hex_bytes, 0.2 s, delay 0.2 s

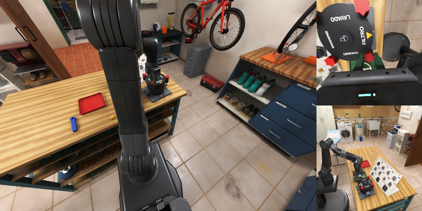R -35 427 600, 0 100 0, 54 0 -84, 30. Base. Camera 586, 0 74 67, 100 0 0

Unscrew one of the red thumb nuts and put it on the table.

7FD7FC7FF7FF8007EB9F2800800800
